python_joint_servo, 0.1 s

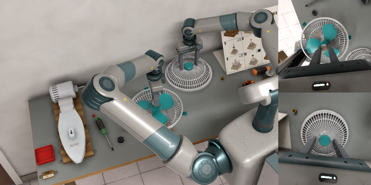R joints 103 22 -118 73 -71 72 -122, 724 -157 70, 0 0 -100, 20 98 0, 75. L joints 131 31 -126 117 -63 66 141, 519 163 194, 0 1 -100, 95 -30 0, 29. Torso joints 629. Base. Camera -420 647 1502, 60 -26 -76, -48 -87 -8
right.servo_j([1.799, 0.376, -2.051, 1.281, -1.239, 1.263, -2.135])
right.gripper.move(0.075)
left.servo_j([2.285, 0.549, -2.207, 2.038, -1.102, 1.159, 2.457])
left.gripper.move(0.029)
torso.move(0.629)
base.move(0.000, 0.000, 0.000)

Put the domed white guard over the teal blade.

right.servo_j([1.797, 0.376, -2.051, 1.279, -1.239, 1.263, -2.136])
right.gripper.move(0.035)
left.servo_j([2.272, 0.548, -2.216, 2.047, -1.122, 1.142, 2.468])
left.gripper.move(0.000)
